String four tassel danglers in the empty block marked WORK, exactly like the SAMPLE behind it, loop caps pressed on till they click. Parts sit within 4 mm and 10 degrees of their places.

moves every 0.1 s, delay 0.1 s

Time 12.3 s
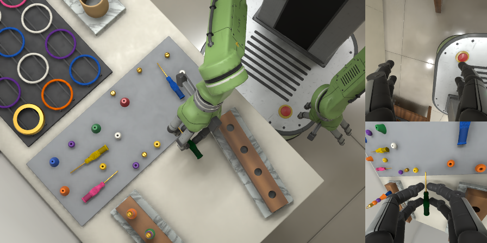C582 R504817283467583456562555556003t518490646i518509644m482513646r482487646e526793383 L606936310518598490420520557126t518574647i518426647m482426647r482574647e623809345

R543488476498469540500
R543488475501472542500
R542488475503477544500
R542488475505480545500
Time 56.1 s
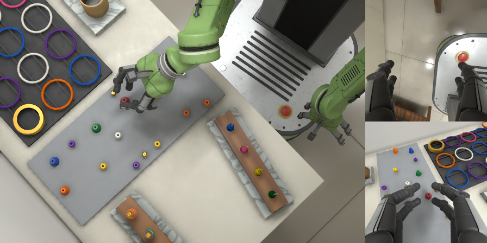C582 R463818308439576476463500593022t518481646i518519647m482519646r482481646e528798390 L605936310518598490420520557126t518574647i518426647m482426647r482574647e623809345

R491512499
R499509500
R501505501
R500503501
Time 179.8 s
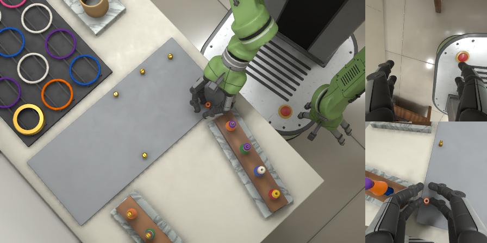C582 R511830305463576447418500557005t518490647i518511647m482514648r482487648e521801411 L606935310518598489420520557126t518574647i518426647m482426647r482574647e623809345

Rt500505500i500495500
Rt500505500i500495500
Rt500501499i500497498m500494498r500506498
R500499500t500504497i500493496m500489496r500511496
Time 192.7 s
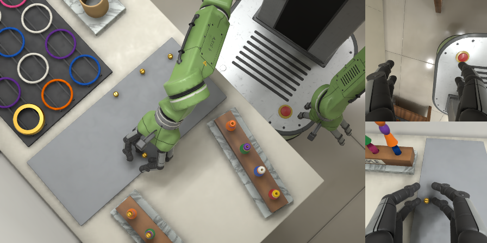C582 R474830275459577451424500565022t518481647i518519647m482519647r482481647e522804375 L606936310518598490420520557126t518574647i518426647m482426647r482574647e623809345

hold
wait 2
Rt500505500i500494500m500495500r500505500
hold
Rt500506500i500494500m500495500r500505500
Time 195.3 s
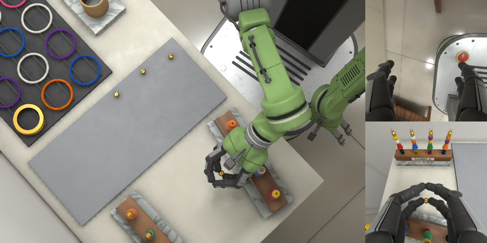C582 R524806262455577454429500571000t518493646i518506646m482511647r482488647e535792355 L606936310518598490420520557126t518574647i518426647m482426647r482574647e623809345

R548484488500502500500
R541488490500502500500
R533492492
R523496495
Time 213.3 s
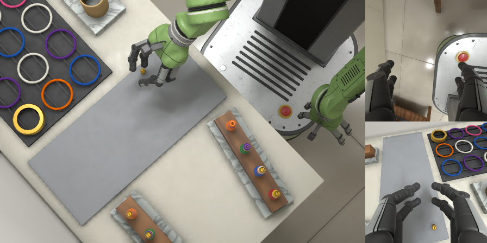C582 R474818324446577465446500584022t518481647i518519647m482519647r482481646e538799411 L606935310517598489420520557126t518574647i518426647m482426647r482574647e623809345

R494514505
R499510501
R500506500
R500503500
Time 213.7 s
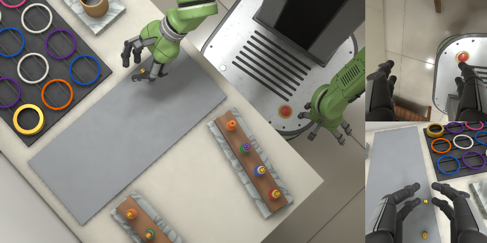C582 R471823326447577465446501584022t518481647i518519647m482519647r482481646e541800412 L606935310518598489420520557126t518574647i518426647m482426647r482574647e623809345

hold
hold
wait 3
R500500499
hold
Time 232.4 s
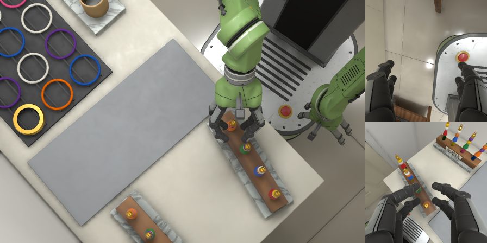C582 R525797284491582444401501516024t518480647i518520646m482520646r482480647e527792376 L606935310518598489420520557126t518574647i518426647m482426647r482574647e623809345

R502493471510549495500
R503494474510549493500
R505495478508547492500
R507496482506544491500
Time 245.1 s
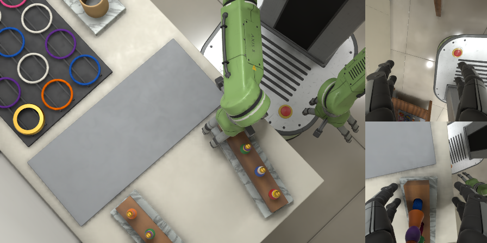C582 R528832295500600497585501552116t518434647i518566647m482566647r482434647e526775373 L606917310517598489420520557126t518574647i518426647m482426647r482574647e622790345

R499502503
R499496502
R500491501
R500488500
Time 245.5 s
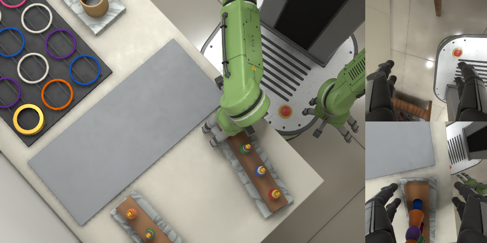C582 R528831296500600499585500552116t518434647i518566647m482566647r482434647e526774373 L606918310518598490420520557126t518574647i518426647m482426647r482574647e623791345

R500488500
R500492500
hold
hold
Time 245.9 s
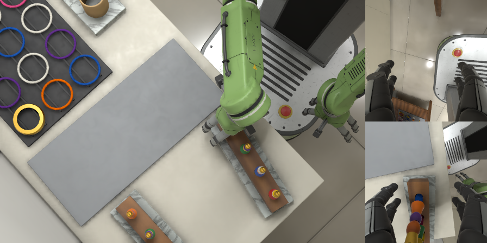C582 R528827296500600500585500552116t518434647i518566647m482566647r482434647e526773372 L606918310518598490420520557126t518574647i518426647m482426647r482574647e623790345

hold
hold
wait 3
R500488501
R500475501
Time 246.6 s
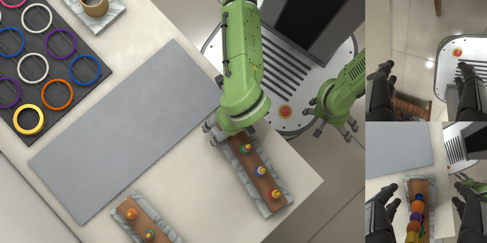C582 R528825296501600500585500552116t518434647i518566647m482566647r482434647e526772372 L606918310518598490420520557126t518574647i518426647m482426647r482574647e623790345

R500467500
R500464500
R500462501
R500463500501499501500
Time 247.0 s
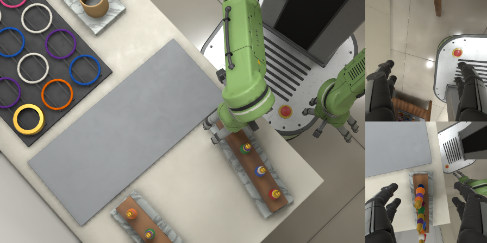C582 R528810296501600499585500552116t518434647i518566647m482566647r482434647e526765371 L606918310518598490420520557126t518574647i518426647m482426647r482574647e623790345

R500464493505494503500
R501468486510487507500e504469466
R503479477515478513500e510468452 Le501501502
R505492470518471518500e517469446
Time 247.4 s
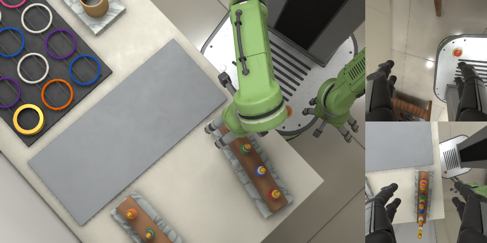C582 R528797290489599512574501567116t518434647i518566647m482566647r482434647e528753357 L605917310518598489420520557126t518574647i518426647m482426647r482574647e622790345

R508498471518468521500 Le502502502
R512500475515468523500
R517504484511469525500
R522503490508469525500e533509492 Le500499500
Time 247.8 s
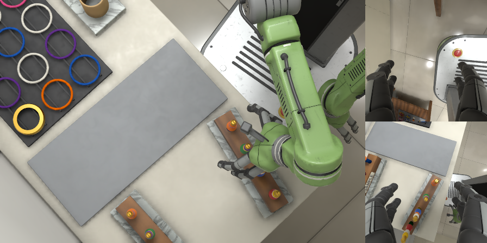C582 R532796279449584520536500593116t518434647i518566647m482566647r482434647e540744341 L606918309518598490420520557126t518574647i518426647m482426647r482574647e623791345

R527504498505471525500e531520505
R530505502502472524500e528524514 Le501500502
R532507506500473524500e524524520 Le500499501
R533511508498474523500
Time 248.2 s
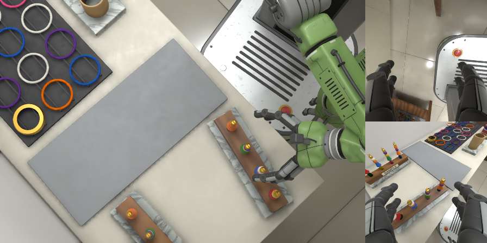C582 R544797278419558495494501600116t518434647i518566647m482566647r482434647e552752346 L606918310517598490420520557126t518574647i518426647m482426647r482574647e623791345

R530521508497477520500
R525529507496481516500
R516532505497487510500
R507529502498493505500
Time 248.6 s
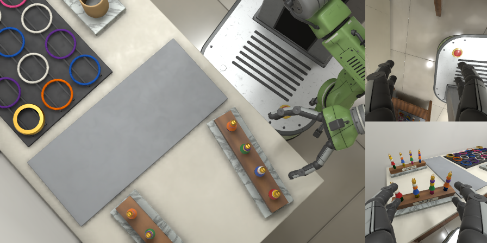C582 R555808280412536468466500594116t518434647i518566647m482566647r482434647e558763353 L606918310517598489420520557126t518574647i518426647m482426647r482574647e623791345

R502521501
R501514501500499500500
R500508501
R499505501
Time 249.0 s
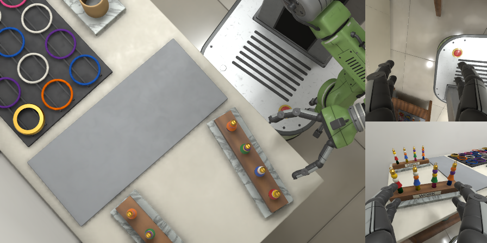C582 R556814280412534466464500593116t518434647i518566647m482566647r482434647e559766352 L606918310517598490420520557126t518574647i518426647m482426647r482574647e623791345

hold
hold
hold
hold
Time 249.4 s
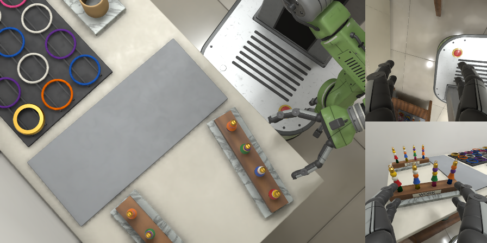C582 R556815280413535466464500593116t518434647i518566647m482566647r482434647e559766352 L606918310517598490420520557126t518574647i518426647m482426647r482574647e623791345

hold
hold
hold
hold
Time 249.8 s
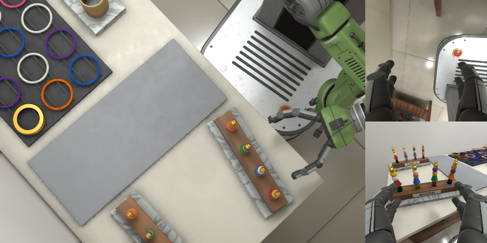C582 R556815280413535466464500593116t518434647i518566647m482566647r482434647e559766352 L606918310517598490420520557126t518574647i518426647m482426647r482574647e623791345

hold
hold
hold
hold
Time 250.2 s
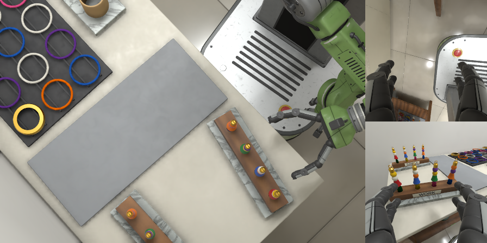C582 R556815280413535466464500593116t518434647i518566647m482566647r482434647e559766352 L606918310517598490420520557126t518574647i518426647m482426647r482574647e623791345

done
